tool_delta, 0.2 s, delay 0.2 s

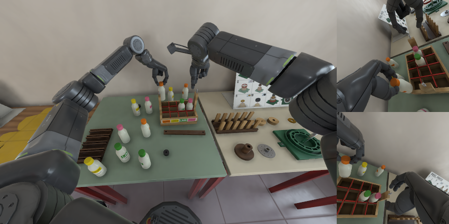R 116 276 485, 0 100 0, 27 0 96, 36, tips 15 21 125, 24 72 125, 7 72 126, -10 40 66, -21 38 58. L -49 319 570, 0 100 0, -91 0 -43, 18, tips 15 -30 124, 24 -63 125, 6 -62 125, -9 -41 57, -22 -41 52. Base. Camera 512, -1 69 72, 100 2 0

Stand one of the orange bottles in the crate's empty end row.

R500500499500500500501t500500500i500500500m500500500r500500500l500500501 L534497507500500512485t501488497i499507498m500504498r499497498l500499499 B500500500
